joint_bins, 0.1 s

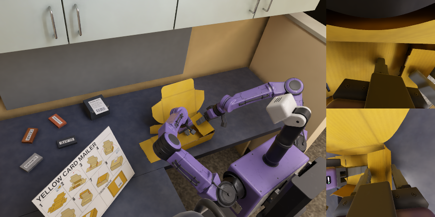R joints 130 39 54 120 -71 -53 92, 492 -66 67, 38 30 -88, 4 -95 -31, 59. L joints 120 27 51 97 -27 -57 49, 499 31 16, -5 -42 -91, -13 -90 43, 0. Torso joints 538. Base. Camera -154 815 1188, 53 -47 -71, -57 -81 11

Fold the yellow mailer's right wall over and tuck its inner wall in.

131 117 125 127 124 120 143 96 128 128 128 128 128 128 128 1 128 128 128 128
